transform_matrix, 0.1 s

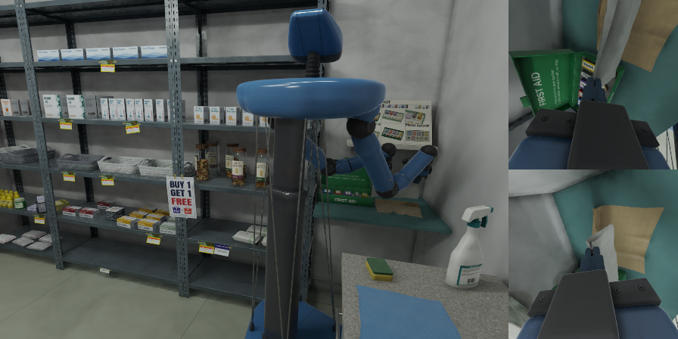R 652 -332 185, 52 26 -81, -73 -36 -58, 2. L 565 -155 186, 50 31 -81, -73 -36 -58, 2. Base. Camera -1097 -694 594, 72 66 -23, 68 -74 2
right matrix: 0.442 -0.731 0.520 0.652 -0.897 -0.360 0.257 -0.332 0.000 -0.580 -0.815 0.185; gripper: 0.002
left matrix: 0.473 -0.727 0.497 0.565 -0.880 -0.362 0.308 -0.155 -0.044 -0.583 -0.811 0.186; gripper: 0.002
base: 0.000 0.000 0.000

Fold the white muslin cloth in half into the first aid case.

right matrix: 0.451 -0.689 0.567 0.661 -0.893 -0.346 0.288 -0.307 -0.002 -0.636 -0.772 0.188; gripper: 0.001
left matrix: 0.484 -0.693 0.535 0.573 -0.874 -0.347 0.341 -0.129 -0.050 -0.632 -0.773 0.188; gripper: 0.004
